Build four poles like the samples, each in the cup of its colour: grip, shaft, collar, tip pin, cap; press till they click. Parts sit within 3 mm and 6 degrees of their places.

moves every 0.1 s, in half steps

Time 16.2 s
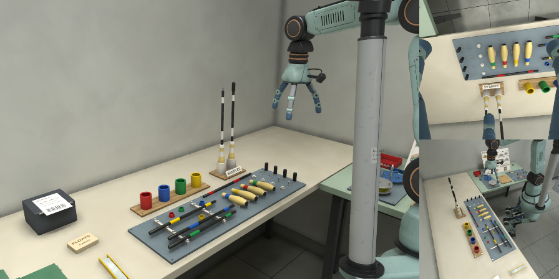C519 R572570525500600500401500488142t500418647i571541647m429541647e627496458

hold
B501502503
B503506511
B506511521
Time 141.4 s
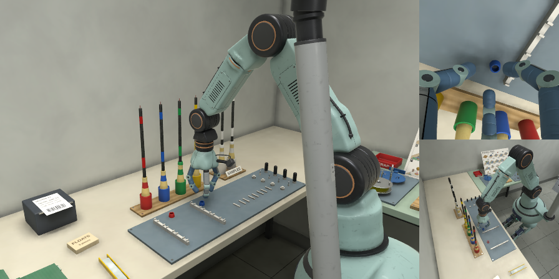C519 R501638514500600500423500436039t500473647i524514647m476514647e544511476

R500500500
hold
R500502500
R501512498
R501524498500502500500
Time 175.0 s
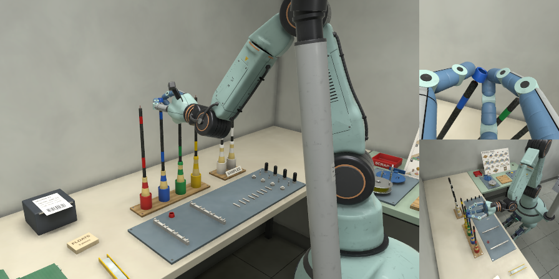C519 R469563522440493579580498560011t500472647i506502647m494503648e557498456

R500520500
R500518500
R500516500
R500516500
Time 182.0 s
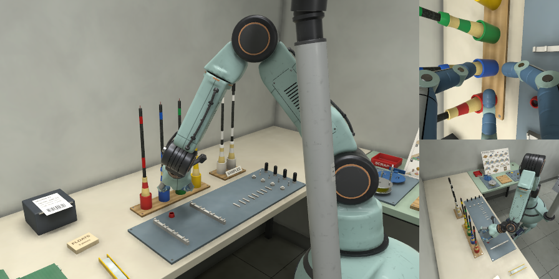C519 R477628507488568573500573432037t500473646i523513647m477514647e531512458

R501504488466550535500
R502504487466552532500
R502504487467554531500
R501504488470556530500
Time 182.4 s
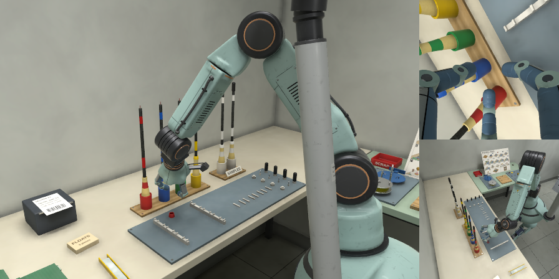C519 R477629503496582558455550426038t500473646i523513647m477514647e534510459

R501504488471556529500
R502504487471558529500
R501504488472560527500
R501504488473560522500
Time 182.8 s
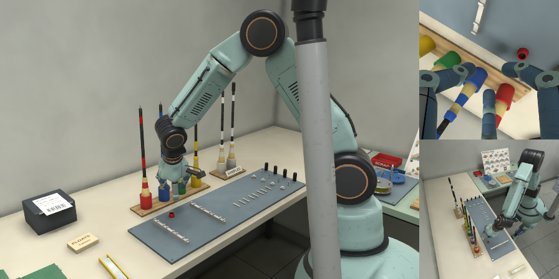C519 R478630500499591541418523448038t500473646i523513647m477514647e536509461

R499506487474562521500
R499506487473564518500
R501506488474564516500
R501506488474564516500
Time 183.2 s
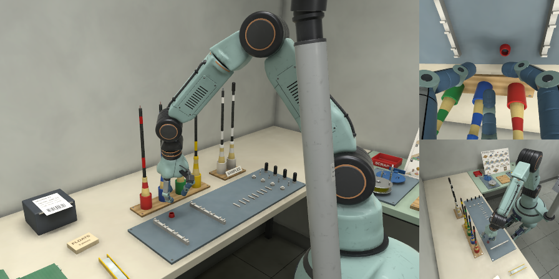C519 R478632497501597525401505485038t500473646i523513647m477514647e536510463

R499506487475564512500
R499508487474562509500
R500510490478556507500
R500512493483546503500
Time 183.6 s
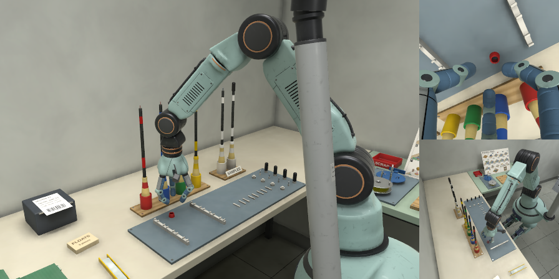C519 R477634494500600505406499535038t500473646i523513647m477514647e536511466

R501520496487530501500
R499526497492516502500
R499518497
R501506498
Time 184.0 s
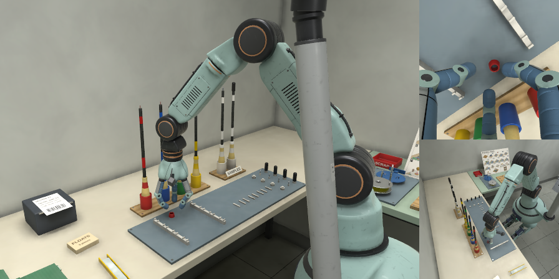C519 R477638493500600500411500546038t500473646i523513647m477514647e534514468

hold
hold
R500512500
R500526500
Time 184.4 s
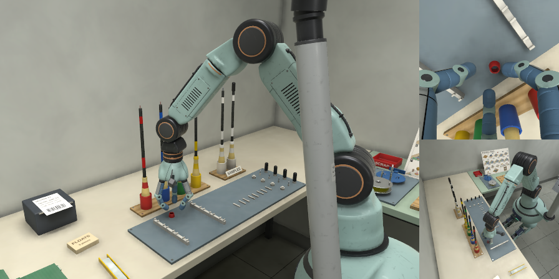C519 R477639493500600500411500545038t500473646i523513647m477514647e533514468

R499532502
R500532500
R500526500
R500518500
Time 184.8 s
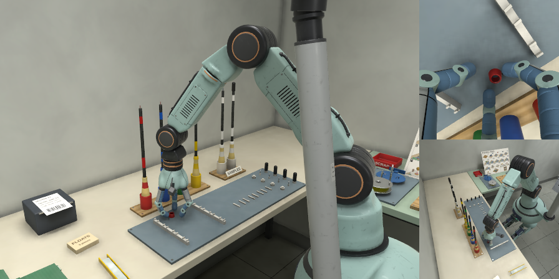C519 R477645493500600500411500545038t500473646i523513647m477514647e530517470

R500510500
hold
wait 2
Ri497498501m503498501
hold
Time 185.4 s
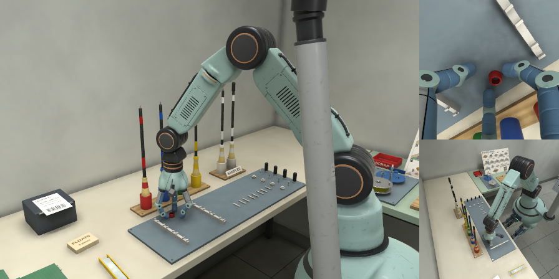C519 R477646493500600500411500545037t500473646i523513647m477513647e530518470

hold
Ri497498500m503498500
Ri497498500m503498500
Ri497498500
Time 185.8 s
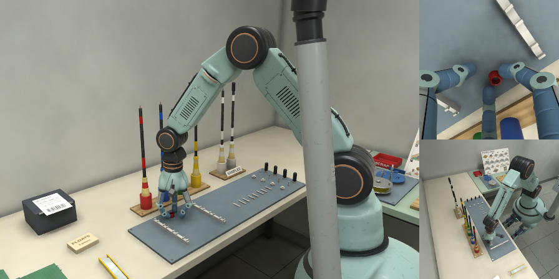C519 R477646493500600500411500545031t500473646i519511648m481511648e530518470

Ri497498500m503498500
Ri497498500m503498500
Ri497498500m503498500
Ri497498500m503498500
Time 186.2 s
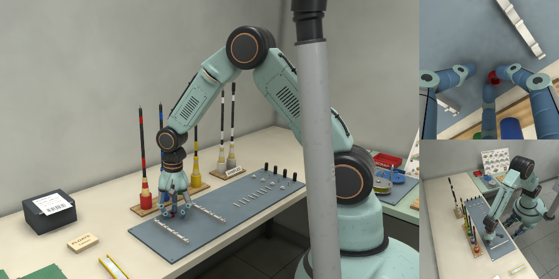C519 R477646493500600500411500545026t500473646i516509648m484509648e530518470

Ri497498500m503498500
Ri497499500m503499500
R500496500i496499500m504499500
R500478500501502498500i496500500m504500500
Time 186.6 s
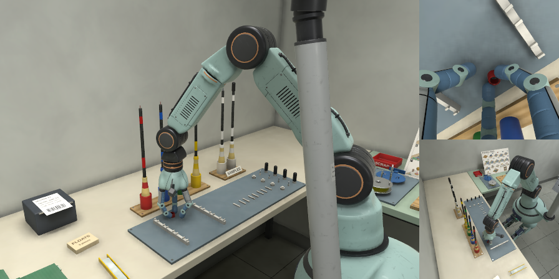C519 R477645493500600500411500546024t500473646i515508649m485508649e530518470

R500456500
R496430502i495501499m505501500
R488408507499500497500i494500499
R483392510m506500499
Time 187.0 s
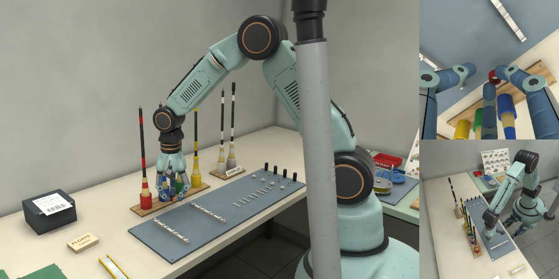C519 R476628494502600501411501546024t500473646i514509650m485509650e536512467

R480382511498500496500
R480378511498500496500
R479378513498500496500
R478378514498500496500
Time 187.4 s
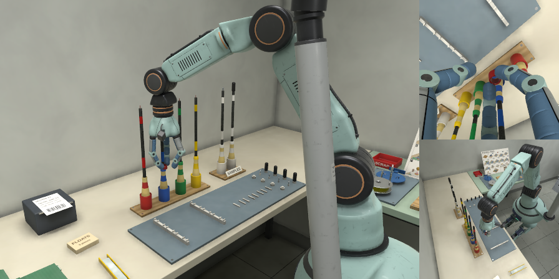C519 R472602497504600499411504546024t500473646i514509650m486509650e542507464

R475376515498500496500
R475380515499500494500
R474380516499502494500
R472384517499504497500
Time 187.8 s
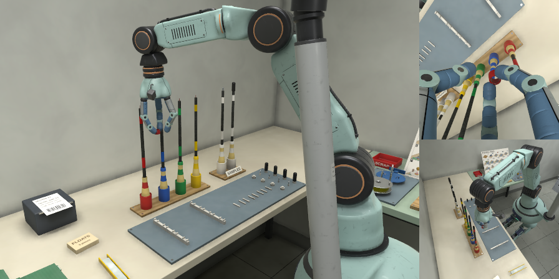C519 R466575500507600498412507547024t500473646i514509650m486509650e541507464

R468386519500504500500
R464402521
R460426523502502504500
R459458525503500507500
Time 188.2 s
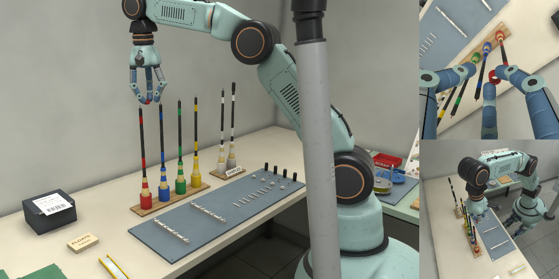C519 R460556504505600499413505548024t500473646i514509650m486509650e532515468

R465486522503498509500
R478510514
R489522505
R497520501
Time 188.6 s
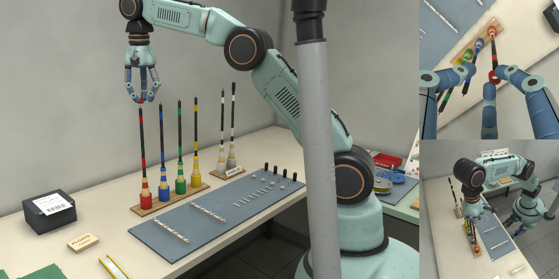C519 R455557507501600500412501548024t500473646i514509650m486509650e528519470

hold
R500500500
hold
R498502499
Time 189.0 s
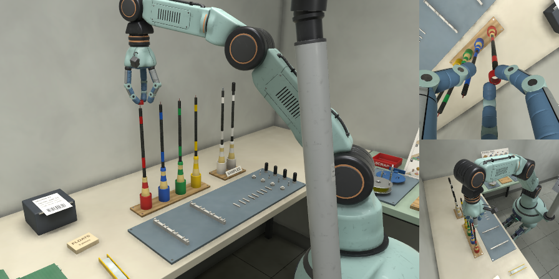C519 R455557507501600500412501548024t500473646i514509650m486509650e529518469

R498508499
R498516499
R498520499
R498520499
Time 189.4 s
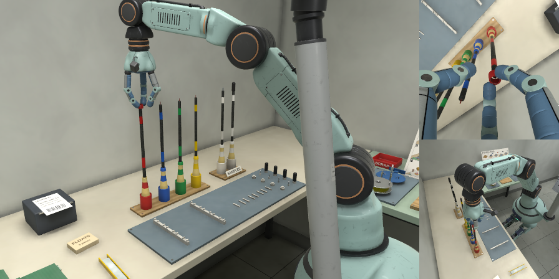C519 R454561507501600500412501548024t500473646i514509650m486509650e529517469

R499522502
R499520502
R500512500
hold
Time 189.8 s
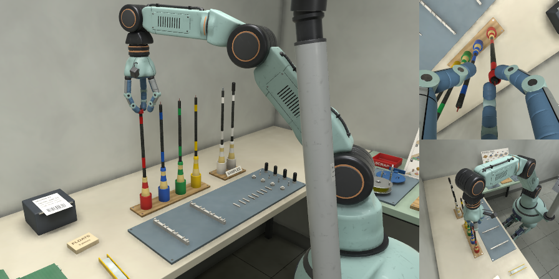C519 R454564507501600500412501548024t500473646i514509650m486509650e530517469

R500500500
hold
R500502500
R500508500501500503500
R500514500501500506500
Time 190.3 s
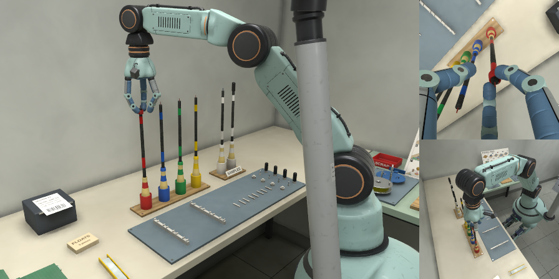C519 R454565507500600500412500548024t500473646i514509650m486509650e531516469

R503518499502498508500
R503524499504498512500
R504526501506498516500
R506526499506498519500
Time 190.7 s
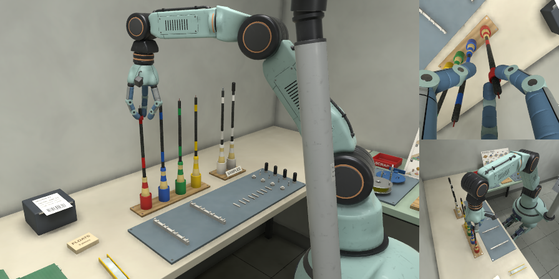C519 R454570507492600503412491546024t500473646i514509650m486509650e537511466

R507526497507498522500
R507526497507498522500
R506524499507498522500
R506522499507500522500
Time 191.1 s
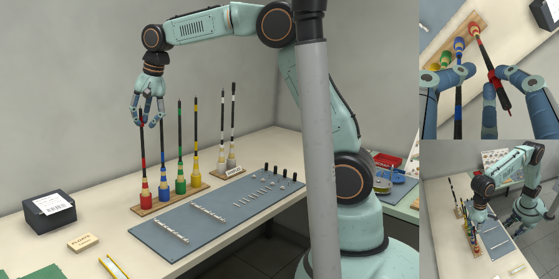C519 R455576507476597508414475544024t500473646i514509650m486509650e547504463

R506522499509500523500
R506524499509500523500
R504524498510500521500
R504524498510500521500
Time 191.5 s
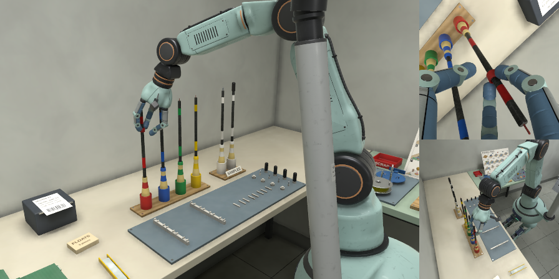C519 R456581507460590515420458542024t500473646i514509650m486509650e555500459

R504524498508500520500
R504524498510502521500
R503524499510502521500
R501526498511502520500
